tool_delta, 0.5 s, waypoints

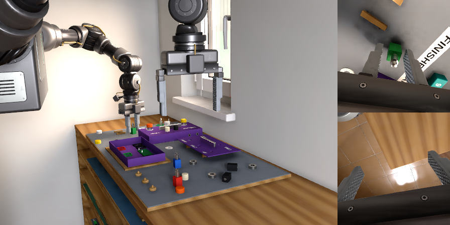R 41 146 736, -1 100 0, 96 1 27, 110. L -174 384 1504, 0 100 0, 72 0 70, 36. Base. Camera 420, -1 21 98, 100 4 0

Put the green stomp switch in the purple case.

R500500500 L500500502500500500464 B500500500
